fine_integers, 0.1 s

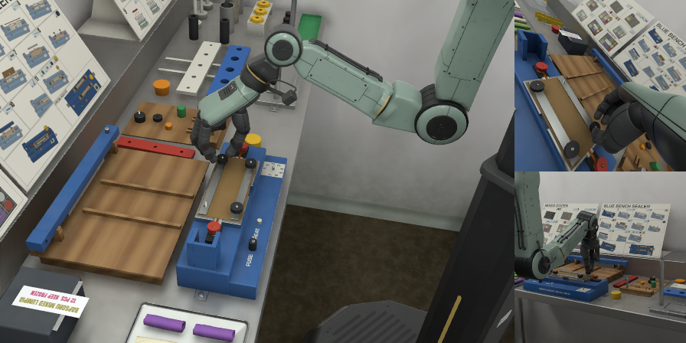R 379 346 104, 0 0 -100, 42 91 0, 17, tips 20 40 145, 30 77 148, 8 77 148, -13 49 74. Base. Camera -379 912 855, 57 -50 -65, -63 -77 4
37884,34580,10381,6784,30662,10,1749,2023,4049,14546,2983,7728,14845,800,7687,14758,-1322,4889,7380,0,0,0

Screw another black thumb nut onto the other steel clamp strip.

37903,34690,9822,6793,30687,-25,3233,1976,3042,14856,3082,8134,14944,800,8213,14948,-1323,4794,7990,-26,0,-5
